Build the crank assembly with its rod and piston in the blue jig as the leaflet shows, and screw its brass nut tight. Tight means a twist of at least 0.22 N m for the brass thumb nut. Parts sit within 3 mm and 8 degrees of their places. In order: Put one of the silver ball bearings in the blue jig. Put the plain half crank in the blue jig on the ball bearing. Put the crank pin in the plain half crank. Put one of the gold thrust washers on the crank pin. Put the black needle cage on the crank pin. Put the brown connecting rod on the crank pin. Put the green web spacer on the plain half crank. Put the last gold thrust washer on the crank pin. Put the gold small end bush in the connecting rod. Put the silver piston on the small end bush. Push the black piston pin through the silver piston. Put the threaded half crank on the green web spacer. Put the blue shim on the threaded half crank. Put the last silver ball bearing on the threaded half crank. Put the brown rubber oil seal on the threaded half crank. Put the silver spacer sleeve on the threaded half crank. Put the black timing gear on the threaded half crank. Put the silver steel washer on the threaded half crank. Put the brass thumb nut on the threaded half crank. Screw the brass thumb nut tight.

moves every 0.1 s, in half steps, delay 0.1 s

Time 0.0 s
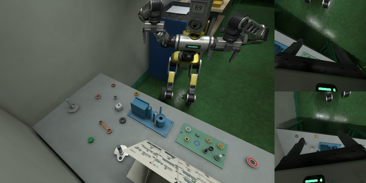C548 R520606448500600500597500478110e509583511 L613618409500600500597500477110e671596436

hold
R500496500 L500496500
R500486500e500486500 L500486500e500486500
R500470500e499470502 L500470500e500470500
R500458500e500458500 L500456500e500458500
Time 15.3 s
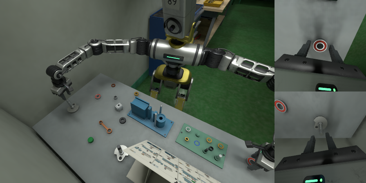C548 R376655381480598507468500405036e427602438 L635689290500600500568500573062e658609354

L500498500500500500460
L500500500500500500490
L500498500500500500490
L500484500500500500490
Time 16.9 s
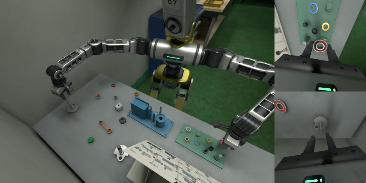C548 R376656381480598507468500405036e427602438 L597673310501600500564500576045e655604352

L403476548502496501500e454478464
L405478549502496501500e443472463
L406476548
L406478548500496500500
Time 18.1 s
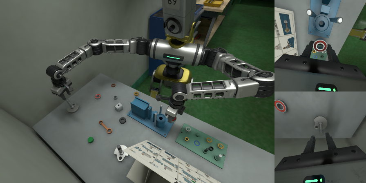C548 R376656381480598507468500405036e427602438 L536658341501600500557500582045e609590334

L458490522500498500500
L481496510
hold
hold
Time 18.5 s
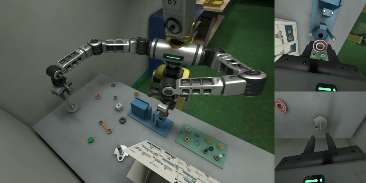C548 R376656381480598507468500405036e427602438 L528656345501600500556500583045e599589335

hold
hold
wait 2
R498512499 L493502505
R496526500 L483506509
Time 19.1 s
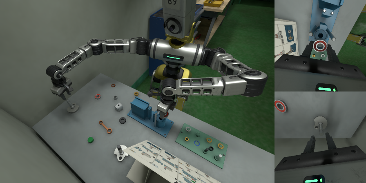C548 R376656381480598507468500405036e427602438 L529657345500600500556500583045e599589335

R490548501 L482518508
R488566500 L487528506
R487570502 L494538503
R486566504 L497542501
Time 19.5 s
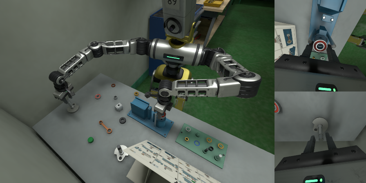C548 R374667381480598507468500405036e427605436 L525661346501600500556500583045e595591334

R488562505500502500500 L500534500
R489556503 L500522500
R492540502 L502514501
R494524503 L500512500
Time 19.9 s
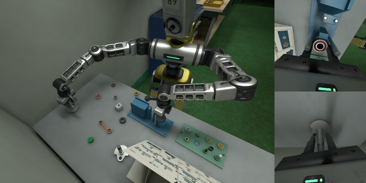C548 R372680382481598507467500406036e428611433 L525668346501600500556500583045e594595334

R497510501 L500506500
hold
hold
R500500500500500500464
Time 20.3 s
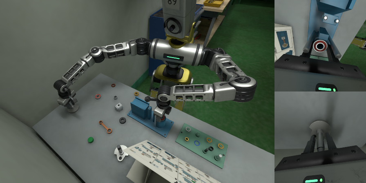C548 R371682382480598507467500406036e428612432 L525669346500600500556500583045e594595333

hold
hold
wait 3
L500500500500500500514
L500500500500500500510
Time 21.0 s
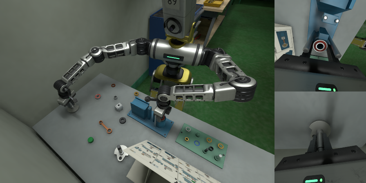C548 R371682382480598507467500406020e428612432 L525669346500600500556500583045e594595333

hold
hold
R500492500 L500492500
R500478500 L500476500
R506464497498502499500 L500448500
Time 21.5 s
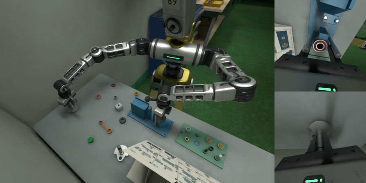C548 R371682382481598507467500406020e428612432 L525669346501600500556500583055e594595334

R518458492496506495500 L502420501
R535460488494510490500 L501410498502502504500
R553466484491518483500 L499420495505504512500e528470507
R567468479487522479500 L497442489510508519500e543486502
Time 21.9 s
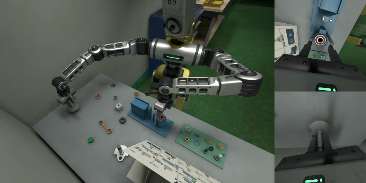C548 R375675381485599506463500407020e427609434 L525654346499600500557500582055e596589335

R574468476485524478500 L496464484512512528500
R577468475486526476500 L495476481514512531540
R578468473487526474500e497490517 L497480482516512532540
R577468475490526473500e499486513 L497478482515512534540
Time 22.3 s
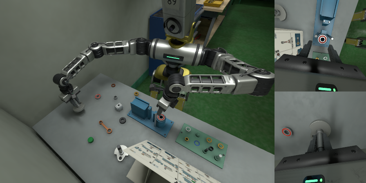C548 R390670376501600497447498415020e427608439 L524644343482598509562504578059e607589334

R577468475492526474500 L497476482515512534511
R577468475493526473500 L497476482515512534500
R577466475491526472500 L495474481515514534500
R576466477492526470500 L495474481514512536500
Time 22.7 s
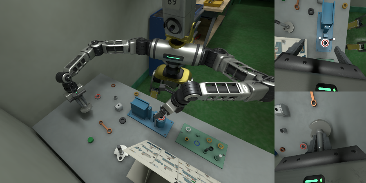C548 R406664371519598489432505427020e426606442 L523639339460589523567512573101e617597334

R574466476494524471500 L497474482514510536500
R575466474496522470500 L498474480511510536500
R577466475497522468500 L498474480511508536500
R576466477497524468500 L498472480510506538500
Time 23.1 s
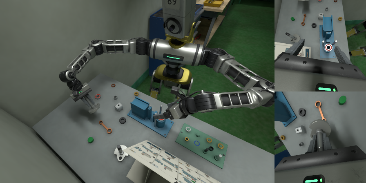C548 R422658365536591480422518440020e426606444 L522634335441572535569523569101e624606334

R574466476499522469500 L498472480509506537500
R574466476500522468500 L499472478509508537500
R574466476500520468500 L499472478509508537500
R573464477501520466500e500496500 L499472481509508537500
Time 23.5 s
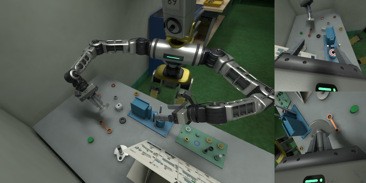C548 R439652360552581473419536453020e426607445 L521628330426551543564537567101e627614335

R573464477503518467500 L501472482510506535500
R574464476503518467500 L500476484508506530500
R574466476504516465500 L500482488506504522500
R573464477504516465500 L500490496502502513500
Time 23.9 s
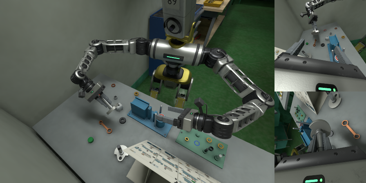C548 R454645355565568466424556466020e426607445 L522622326418528550557548567101e627622336

R572464479505516466500 L501496498501500505500
R572462479506514465500
R571462476507512463500
R571464476507510463500e502502485
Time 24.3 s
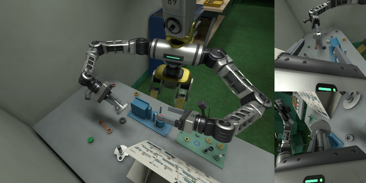C548 R470638350576552461438575477020e426608444 L522621325417522551554550567101e626624336

R572464479506510465500e501504482
R570464478506510465500e502508480
R570464478507508463500e504506477
R570464478509506464500e502510469
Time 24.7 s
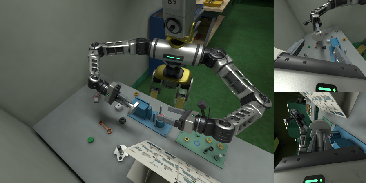C548 R486631345584533457458590487020e427609439 L521621325417522551554550567101e626624336

R572464479509506464500e506516465
R569464480509504464500
R567466480509504464500
R554470482506504469500
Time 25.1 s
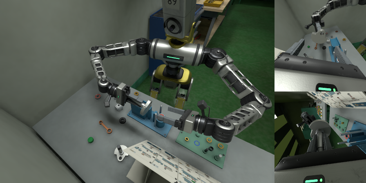C548 R501624340589513456483598496020e428612432 L521621325417522551555550567101e626624336

R539478488503502479500
R520486493502500489500
R508492498500500496500
R502496501
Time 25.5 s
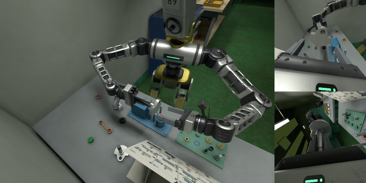C548 R510620337589501454499600501020e429615427 L521621325417522551555550567101e626624336

hold
hold
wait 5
R502494501 L501498503
hold
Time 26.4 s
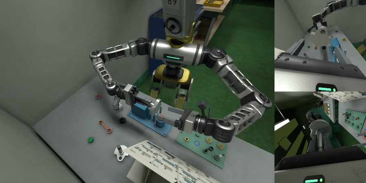C548 R510620337589501454499600501020e429615427 L521621325417522551554550567101e626624336

hold
hold
L490500510e497496498
L477500519499502502500e490498497
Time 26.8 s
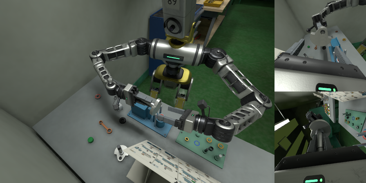C548 R510620337589501454499600501020e429615427 L521620326417522551554550567101e627624336

L464500530e482500495
L457498535499500502500e478504494
L464498530e482498495
L477500519
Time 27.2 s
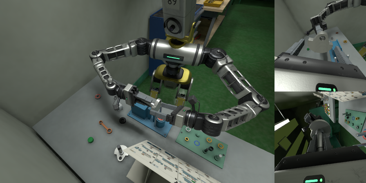C548 R510620337589501454499600501020e429615427 L514620332417522551554551567101e623624335

L491500508
hold
hold
L500498500500500500460
L500498500500500500460
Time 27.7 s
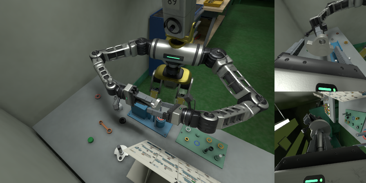C548 R510620337589501454499600501020e429615427 L512620334417522551554551567101e622624335

L499500502500500500460
L502500501500500500490
L502500501500500500490
L502500501500500500490
hold
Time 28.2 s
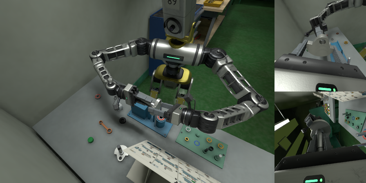C548 R510620337589501454499600501020e429615427 L512620334417521551554551567081e622624335

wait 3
R499498502497500498520
hold
hold
R500502500501500498500
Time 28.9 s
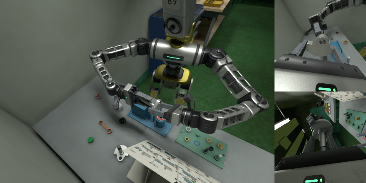C548 R510619337589500454499600499040e429616427 L512621334417523551555551567081e622624335

R494502506
R484502516
R463502532 L499494502500500500500
R442500550 L501496503499498495500
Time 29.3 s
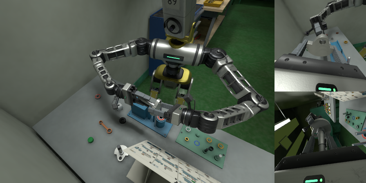C548 R507620339589500454500600500040e429616429 L512621334417522551555551567081e622623335

R432502554499500502500 L503500506496496486500
R438506548500498504500 L506502510493496475500
R454514531498496511500 L507504511490494469500
R466522511495494520500 L510506510489492466500
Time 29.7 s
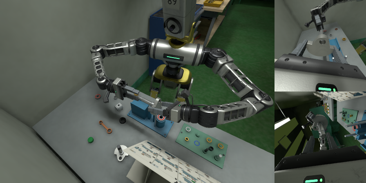C548 R494621350589502455498600500040e426615443 L512622335420536548560545566081e622619334

R473532498495492529486 L510504510489492466500
R473538494493490533500 L510502510490494465500
R469540494492490534500e500484484 L512502511490494465500
R469542494494490535500 L512502511488494465500
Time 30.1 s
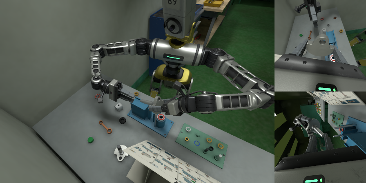C548 R488628349590519460477597494026e426613443 L514624338431561540567533566081e621607333

R469540494493492537500 L512502511488492465500
R469542494493492537500 L512502511490492465500
R467540493493490537500 L513500510489492466500
R467540493494490535500 L513500510487492467500
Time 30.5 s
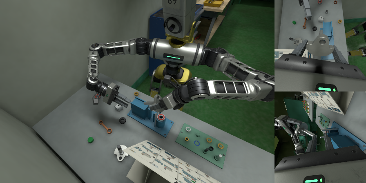C548 R481637348584540464453587486026e426611440 L517625340449580530571520568081e616596334

R467540493494490535500 L513500510485490466500
R466540495493490537500 L513500510485490466500e466448515
R465540494493490537500e502490488 L513498510484490468500
R465540494494490535500e502486488 L513496510483488469500
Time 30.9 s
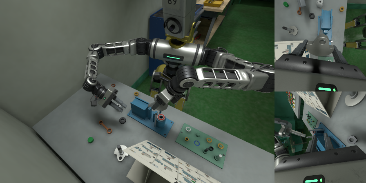C548 R473645347573560467433570478026e427609437 L520626342469594517570510571081e609585336

R467538493495488534500 L513496510483488469500
R466540495497484533500 L516498509484488468500
R464540495500480532500 L514502508484488468500
R465538496503478532500 L513506510481488468500
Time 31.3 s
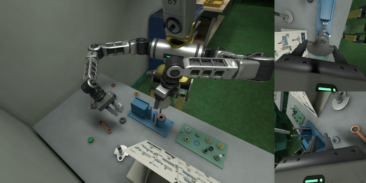C548 R466654345560575472420551468026e428607433 L523627344492600503564503576081e600576339

R465538496505478531500 L515524511481490468500
R465538496505478531500 L515544511482490471500
R464538495505476531500 L511552509484490475500
R464536495504476530500 L506542506488494481500
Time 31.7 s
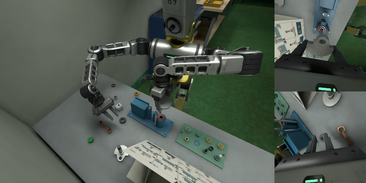C548 R458662344545588484417534455026e429606426 L525634346515598489558500581081e590572343

R465536496504478530500 L504524505493496489500
R465536496504478530500
R465534494504478530500 L502496501500500500500
R462536494505478531500
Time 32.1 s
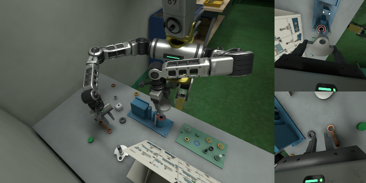C548 R450670343527596493421518442026e432606419 L526639346522597485556500583081e584573344

R464534495505478531500 L500496500
R466532495505478528500
R471526495503480523500
R479520497502486517500
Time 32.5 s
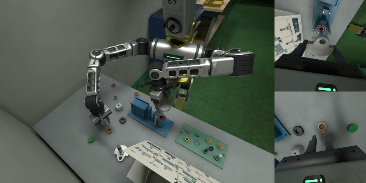C548 R443677342506600499429504430026e435606413 L526639346521597486556500583081e585574344

R488510498501494510500
R496504500500498504500
hold
hold
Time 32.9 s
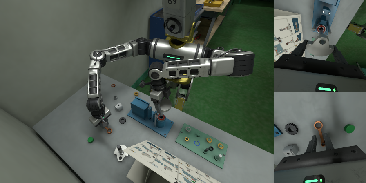C548 R441680341500600500432500426026e436606411 L526639346521597486556500583081e585574344

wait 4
L499492502
hold
hold
L500494500
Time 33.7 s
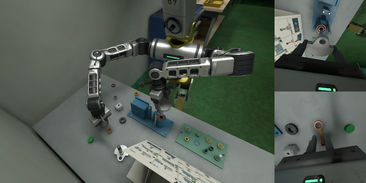C548 R441679341500600500432500427026e436606411 L526639346521597486556500583081e585573344

hold
L500496500
L500508500499500497500
L498518499
L498522499
L500518500
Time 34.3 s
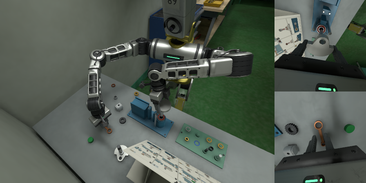C548 R441679341500600500432500427026e436606411 L526641346522596485556499583081e584574343

L502516501
L499516502498500499500
L499526502
L499538502e489512498
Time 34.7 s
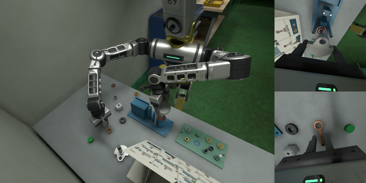C548 R441679341500600500432500427026e436606411 L526646346523596485556500583081e583577343

Re502492497 L500546500e490514497
L500546500
L502546501
L500544500
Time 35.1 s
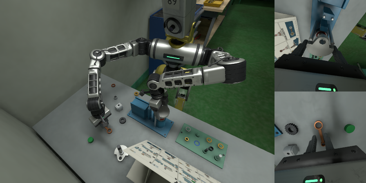C548 R441679341500600500432500427026e436605411 L526656346523596485556500583081e581580342

L499532502
L499518502
L500506500
L500498500
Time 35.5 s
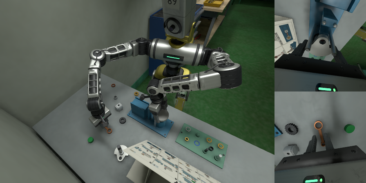C548 R441679341500600500432500427026e436605411 L526664346523596485556500583081e579584340

hold
hold
L499496502500500500514
L499496502500500500509
hold
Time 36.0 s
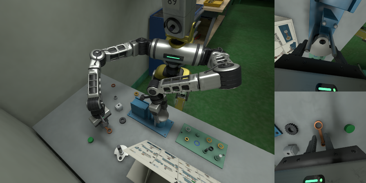C548 R441679341500600500432500427026e436605411 L526665346523596485556500583085e579585340

hold
L502492501
L502478501
L501456498
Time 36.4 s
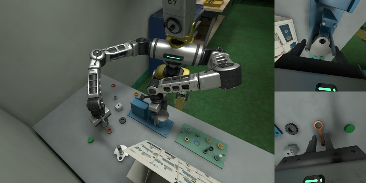C548 R441679341500600500432500427026e436605411 L526663346523596485556500583090e579584340

L501434498
L508432493500496500500
L523452483501490503500
L543480469501484505500
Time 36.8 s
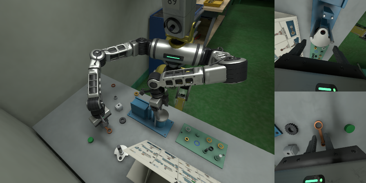C548 R441679341500600500432500427026e436605411 L527651346523596485555500583090e583579342

L559504458499478509500e571496488
L571520448499474509460
L579526442499472509460
L583528439500470512460
